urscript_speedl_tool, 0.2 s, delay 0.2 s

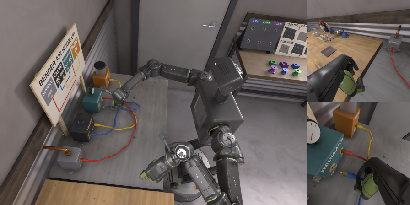R -180 991 763, -34 92 -21, 18 29 94, 0, tips 17 34 107, 19 51 109, 7 45 62, -10 43 55, -22 42 50. L 43 859 319, -33 90 28, 66 0 75, 12, tips 17 -27 107, 17 -66 108, 6 -44 74, -10 -40 66, -22 -39 60. Base. Camera 1911, 7 76 64, 100 -9 0

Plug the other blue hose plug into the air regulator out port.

speedl(in_tool([-0.001, -0.001, 0.002, 0.00, 0.00, 0.00]), a=5) # right
rq_move(255) # right
set_thumb([0.000, 0.000, 0.000]) # right
set_index([0.000, 0.000, 0.000]) # right
set_middle([0.000, 0.000, 0.000]) # right
set_ring([0.000, -0.001, 0.008]) # right
set_little([0.000, 0.000, 0.000]) # right
speedl(in_tool([0.000, 0.000, 0.000, 0.00, 0.00, 0.00]), a=5) # left
rq_move(221) # left
set_thumb([0.000, 0.000, 0.000]) # left
set_index([0.000, 0.000, 0.000]) # left
set_middle([0.000, 0.000, 0.000]) # left
set_ring([0.000, 0.000, 0.000]) # left
set_little([0.000, 0.000, 0.000]) # left
set_base([0.000, 0.000, 0.00])
